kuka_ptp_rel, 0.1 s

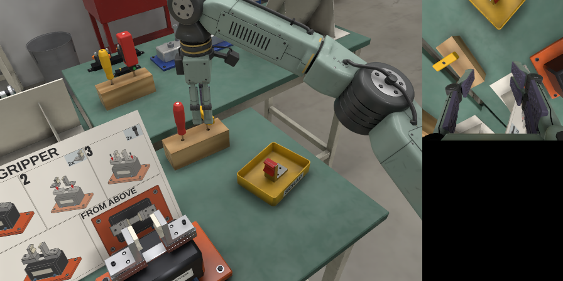R joints 26 110 -81 48 99 -110 -20, 861 -2 249, 1 0 -100, -72 70 -1, 60. Torso joints 616. Base. Camera 369 363 697, 59 -45 -67, -66 -75 -8

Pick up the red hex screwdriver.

PTP_REL {A1 0.09, A2 0.03, A3 0.05, A4 0.17, A5 0.04, A6 0.00, A7 0.10}
SET_base({forward 21.8, left 0.0, turn_left 0.00})
